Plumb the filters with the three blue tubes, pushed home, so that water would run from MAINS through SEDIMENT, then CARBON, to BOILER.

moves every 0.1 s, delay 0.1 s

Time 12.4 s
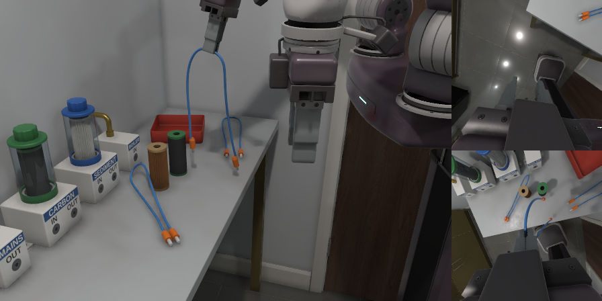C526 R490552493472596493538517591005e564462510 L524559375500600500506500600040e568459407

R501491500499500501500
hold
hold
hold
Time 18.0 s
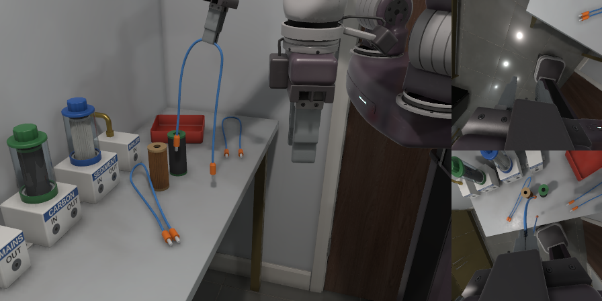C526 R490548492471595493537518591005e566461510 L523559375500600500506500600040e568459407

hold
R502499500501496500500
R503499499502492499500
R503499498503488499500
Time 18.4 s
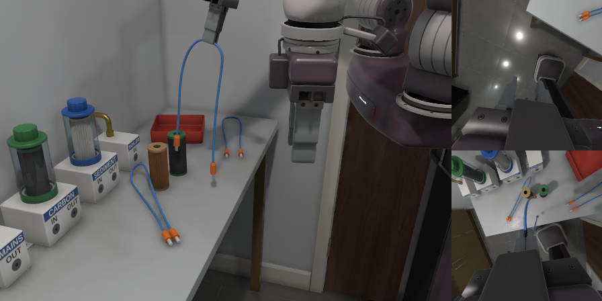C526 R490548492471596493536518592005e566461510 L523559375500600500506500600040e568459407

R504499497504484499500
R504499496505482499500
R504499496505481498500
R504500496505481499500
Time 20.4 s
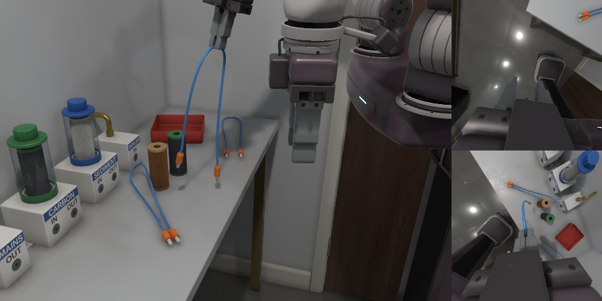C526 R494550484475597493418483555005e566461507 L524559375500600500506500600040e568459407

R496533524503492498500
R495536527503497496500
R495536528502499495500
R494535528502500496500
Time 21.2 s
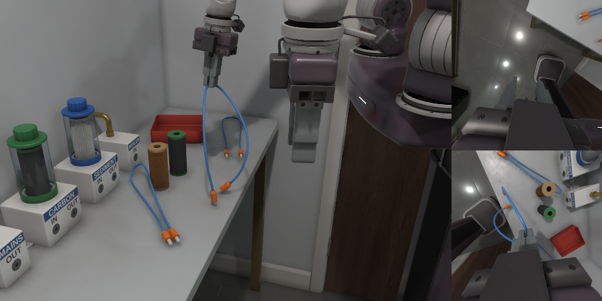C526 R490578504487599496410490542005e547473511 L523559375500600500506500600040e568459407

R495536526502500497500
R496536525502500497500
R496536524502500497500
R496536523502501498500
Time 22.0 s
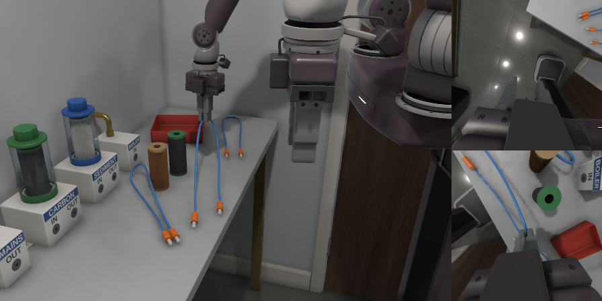C526 R485609524497600500409497542005e529496521 L523559375500600500506500600040e568459407

R496533517
R497532517500500500500
R497531516
R497530516500501499500
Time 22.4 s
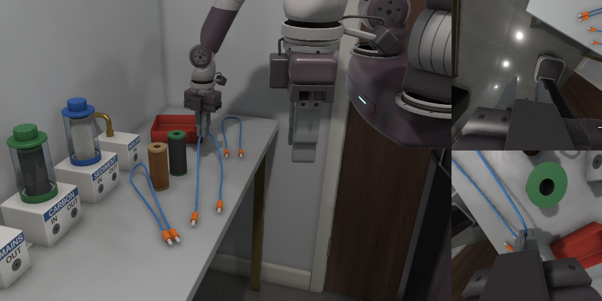C526 R483623531498600500409498541005e524509526 L523559375500600500506500600040e568459407

R497529516
R497526515
R498524513
R498519510
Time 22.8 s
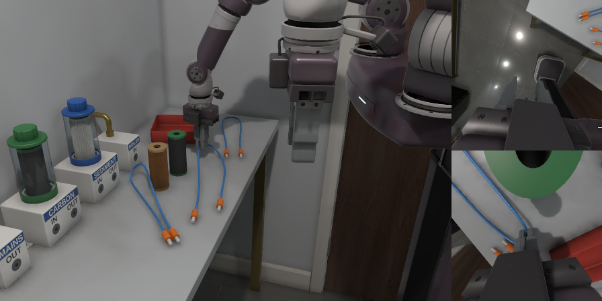C526 R482636538500600500409500542005e521521530 L523559375500600500506500600040e568459407

R499513507500500500525
R500506504
hold
hold
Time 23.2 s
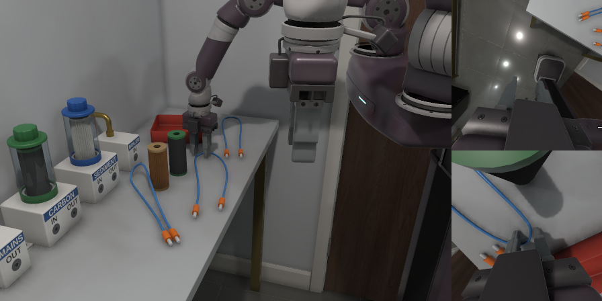C526 R481642541500600500409500542030e520528532 L523559375500600500506500600040e568459407

R501498499
R501493500
R500486500
R500478500
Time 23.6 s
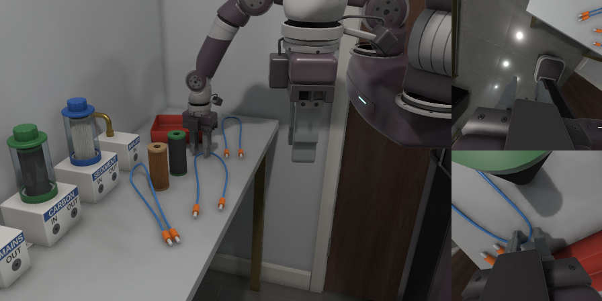C526 R481640541500600500409500542030e520527532 L523559375500600500506500600040e568459407

R501471500
R501466500
R501464500
R501464500
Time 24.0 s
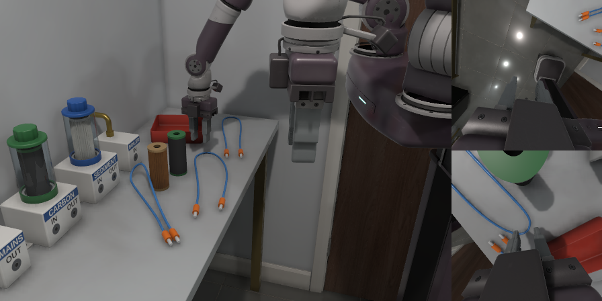C526 R481628541500600500409500542030e522517532 L524559375500600500506500600040e568459407

R501467500
R500474500
R500481500
R501490500
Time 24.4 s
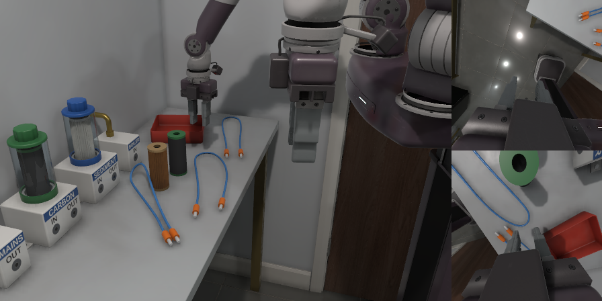C526 R481616541500600500409500542030e525506531 L524559375500600500506500600040e568459407

hold
hold
hold
B503501498
B512504491
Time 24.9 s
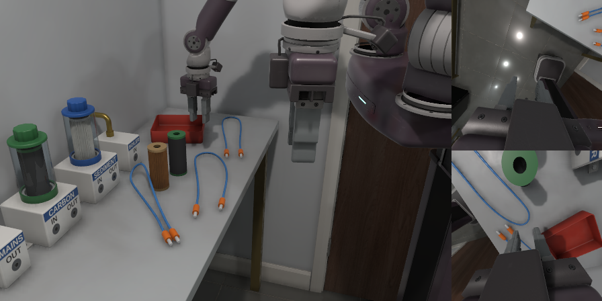C526 R481615541500600500409500542030e525505531 L523559375500600500506500600040e568459407

B525507482
B538510473
B548513466
B555515461
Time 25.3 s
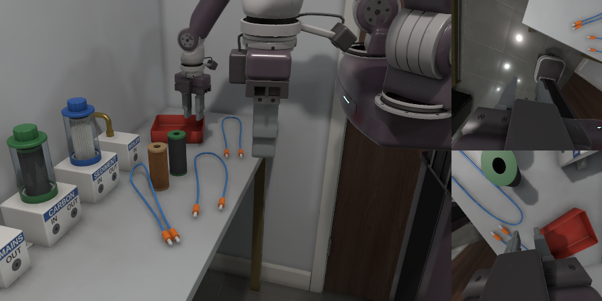C526 R475614545499600500412500547030e519505533 L507559378499600500512500599040e555459407

B559515459
B559515459
B554514462
B547513466
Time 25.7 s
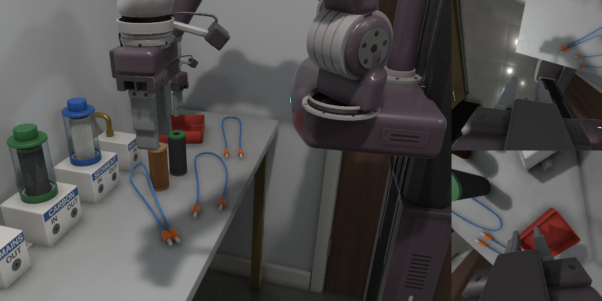C526 R458615556500600500418500557030e503505539 L471560386500600500523500597040e524459409

B538510473
B526507481
B513503491
hold
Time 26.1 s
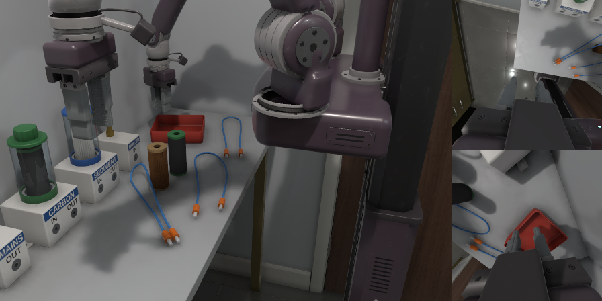C526 R450615564500600500422500563030e492504544 L451560393501600500530500595040e503458413

hold
hold
hold
hold
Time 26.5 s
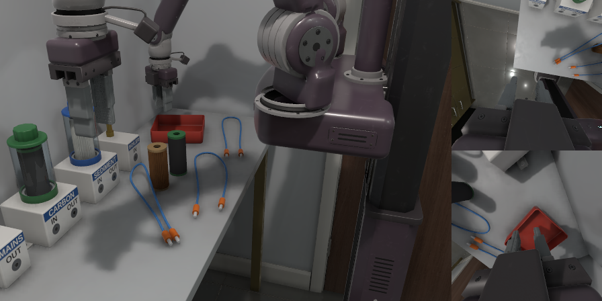C526 R452614564500600500422500563030e492504544 L452559393500600500530500595040e502458413

hold
hold
hold
hold
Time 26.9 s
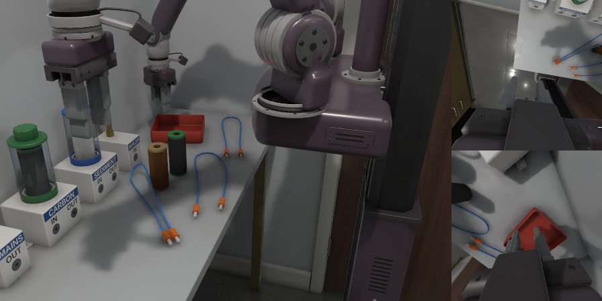C526 R451615564500600500422500563030e491505544 L451559394500600500530500595040e502459413

hold
R503499495500498500510 L500504506500495500484
R506498489499495501500 L500510513500489501500
R511496481499491501500 L501517521500481501500
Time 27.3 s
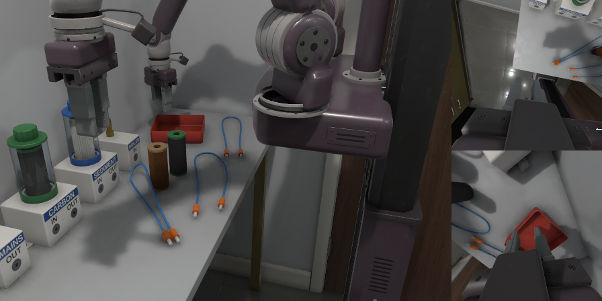C526 R452615563500600500421500562040e491504544 L451561395500600500525500597024e501459413

R515494474498488501500 L501522529500474502500
R518493467498486502500 L501528536500467502500
R519493463497485502500 L500532540501463502500
R520493462497484501500 L500534542501462502500
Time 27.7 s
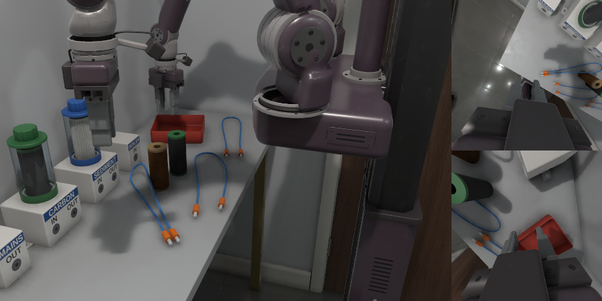C526 R457612551498600498412499547040e493498539 L451571408498600499486501599024e497460416

R520493462497483501500 L500534542500462502500
R520494462497483501500 L500534542500462502500
R521494462496483500500 L500533543500462502500
R521494462496483500500 L501533543500462502500
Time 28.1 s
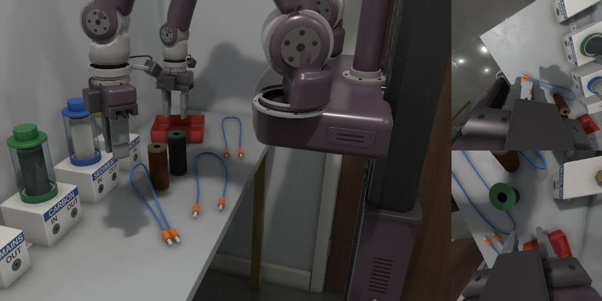C526 R465610535497600494403499524040e496491531 L451586425498600497436501577024e487466424

R521494462496483500500 L501534543500462502500
R520496461496483500500 L501535542499462502500
R520498461496483500500 L501535541499462502500
R521502460496483500500 L501537542500461501500
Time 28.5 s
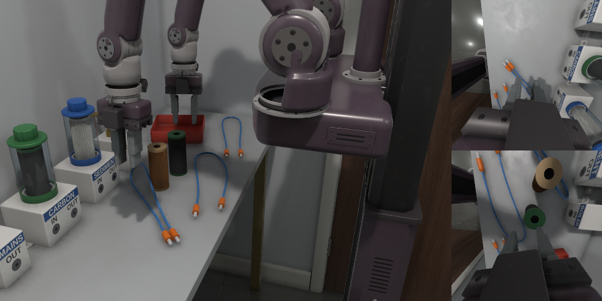C526 R473608519499599488400499500040e500488522 L451600442499600493405501532024e477477437

R521506460496483499500 L501538543500462501500
R521513461496482499500 L501539542499463501500
R520518461496482499500 L501540540499464501500
R520521464496483498500 L501540534500469500500
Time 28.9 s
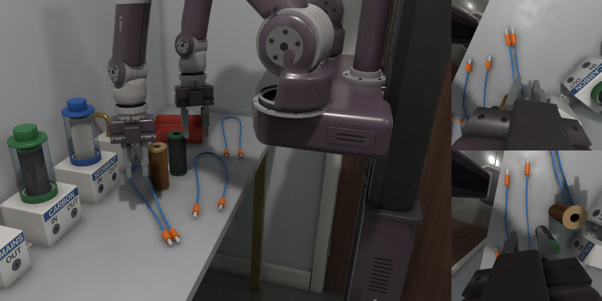C526 R481612502503599485403499475040e501489513 L451617460502599490403500478024e471492452

R517520468496485498500 L501537525501477500500
R513517475497489499500 L501530514501486500500
R509512483498492499500 L501522507501494501500
R505505491 L501512502
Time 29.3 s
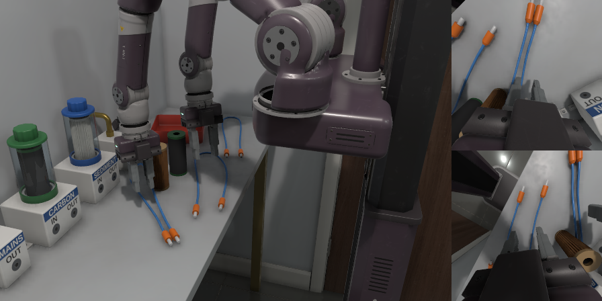C526 R487620491509598482410500457040e501497504 L451631469506599491413500451024e468507461

hold
L500500500500500500500
hold
hold
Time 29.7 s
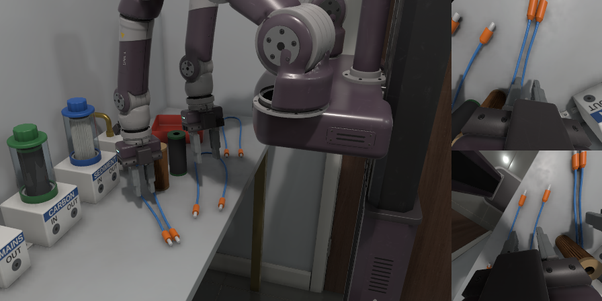C526 R488621489510598482411500455040e501498503 L451633469505599491413500450024e467510462

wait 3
L500499500
hold
R501500500
hold
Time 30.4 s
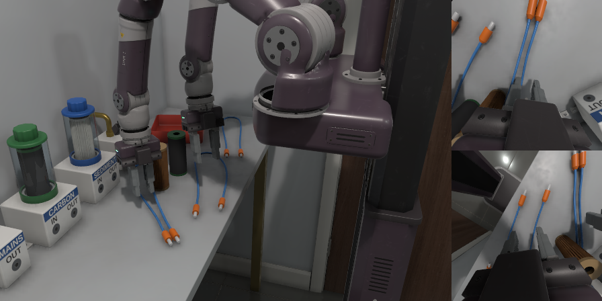C526 R488621489510598481411500455040e501498503 L451633469505599491413500450024e467510462

hold
L501503501
L500508503
L500514505
L500517505
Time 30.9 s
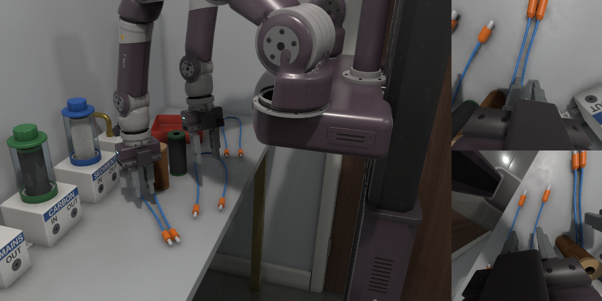C526 R488621489510598481411500455040e501499503 L451635470505599491413500450024e467512462

L500515503
L501511501
L502506500
hold
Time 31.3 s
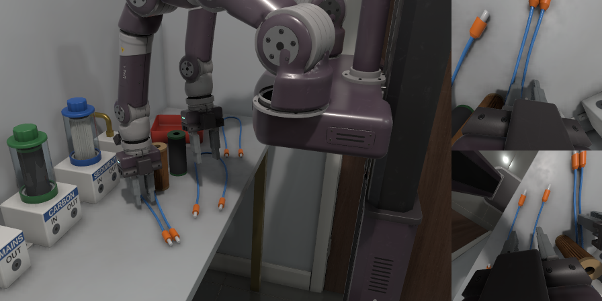C526 R488621489510598481411500455040e501499503 L450641471506599491413500450024e466518464

hold
hold
L500500500
L500502500
L500504500
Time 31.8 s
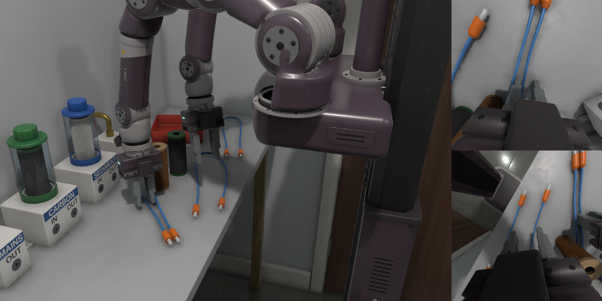C526 R488621489510598481411500455040e501499503 L450642471505599491413500450024e466519464

L501504500
L501503500
L501502500
L501502500
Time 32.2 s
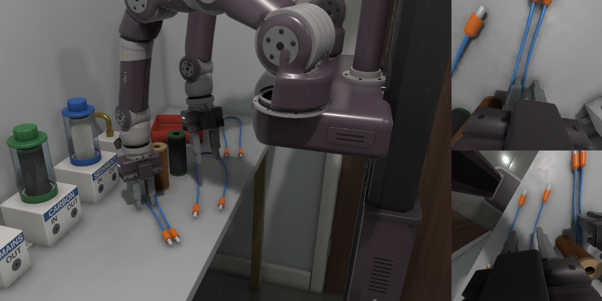C526 R488621489510598481411500455040e501499503 L450644471505599491413500450024e466521464

L501499500
hold
hold
hold
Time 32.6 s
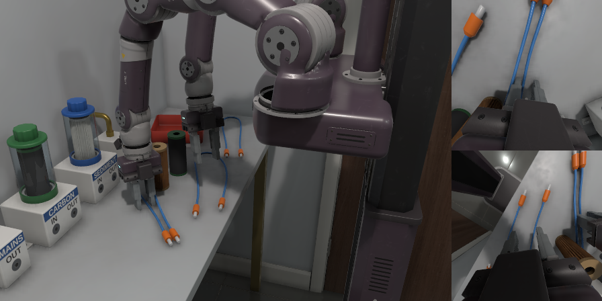C526 R488621489510598481411500455040e501499503 L450644471505599491413500450024e466521464

hold
hold
hold
L500499500500500500476
hold
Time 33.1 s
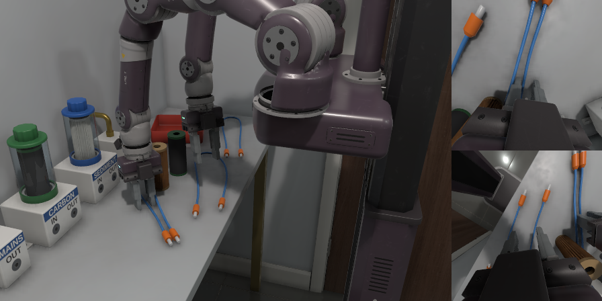C526 R488621489510598481411500455040e501499503 L450644471505599491413500450023e466521464

hold
L501499499
hold
hold
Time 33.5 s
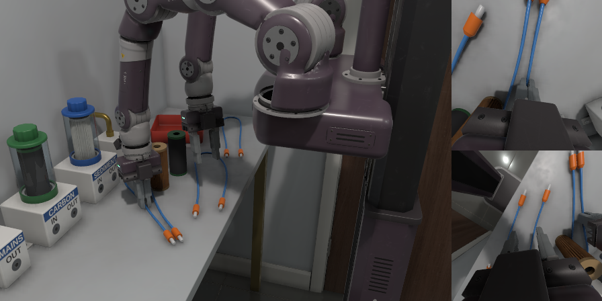C526 R488621489510598481411500455040e501499503 L450644471505599491413500450005e466521464

L501499500
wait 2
L501494500
L500489499500502501500
L497490497500506500500
L495493496500510500500
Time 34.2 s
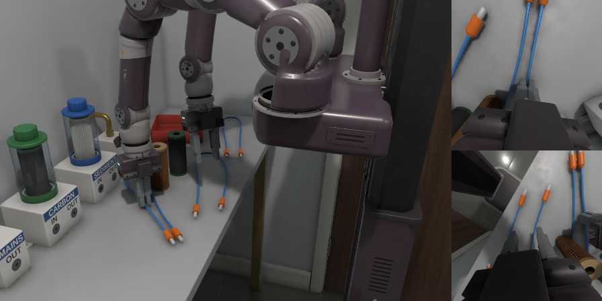C526 R488621489510598481411500455040e501499503 L450642471505600491413500451005e466519464

L492496495500514500500
L490498493500517500500
L489499492500519500500
L489499493500519501500
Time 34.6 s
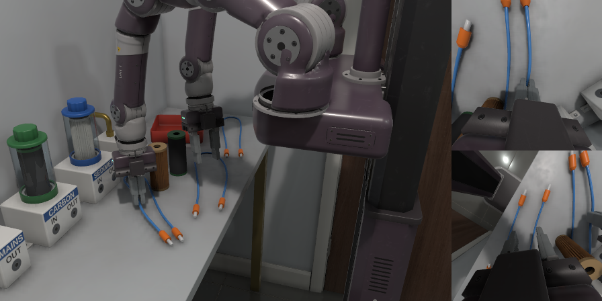C526 R488621489510598481411500455040e501499503 L447640469504599491405500469005e465518462

L489499493500519501500
L490498493500519501500
L490498493500519501500
L490499492499518500500
